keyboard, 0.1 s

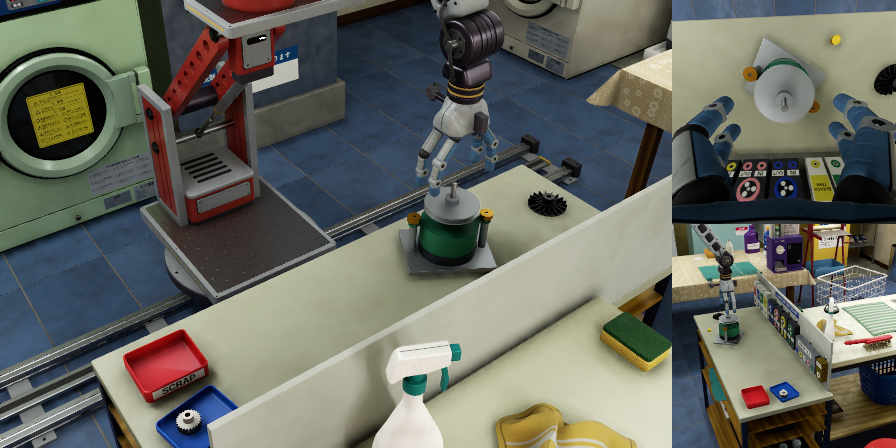R 215 724 1085, 0 100 0, 82 0 57, 111, tips 19 -64 146, 18 63 147, -18 64 147, -18 -64 147. Base. Camera 911, 0 61 79, 100 0 0

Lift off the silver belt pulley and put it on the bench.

> f9
